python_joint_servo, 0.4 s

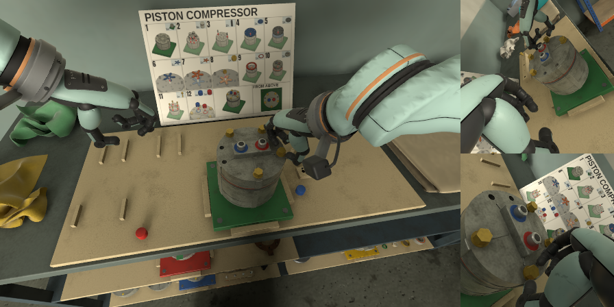R joints 111 73 -79 135 93 -76 84, 449 -101 163, 3 -5 -100, 85 53 0, 13, tips 14 21 90, 14 57 91, 5 36 62. L joints 90 84 -48 127 130 -76 26, 426 145 223, 0 0 -100, -44 90 0, 15, tips 14 -20 91, 14 -58 91, 5 -37 62. Torso joints 156. Base. Head -1 37. Camera 206 -1 461, 63 -1 -78, -2 -100 0
right.servo_j([1.930, 1.280, -1.378, 2.365, 1.629, -1.332, 1.458])
right.gripper.move(0.013)
right.move_thumb(0.014, 0.021, 0.090)
right.move_index(0.014, 0.057, 0.091)
right.move_middle(0.005, 0.036, 0.062)
left.servo_j([1.568, 1.467, -0.831, 2.222, 2.266, -1.327, 0.461])
left.gripper.move(0.015)
left.move_thumb(0.014, -0.020, 0.091)
left.move_index(0.014, -0.058, 0.091)
left.move_middle(0.005, -0.037, 0.062)
torso.move(0.156)
base.move(0.000, 0.000, 0.000)
head.move(-0.017, 0.646)

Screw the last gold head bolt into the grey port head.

right.servo_j([1.866, 1.366, -1.365, 2.255, 1.642, -1.264, 1.292])
right.move_thumb(0.014, 0.022, 0.090)
left.servo_j([1.569, 1.465, -0.831, 2.221, 2.266, -1.327, 0.461])
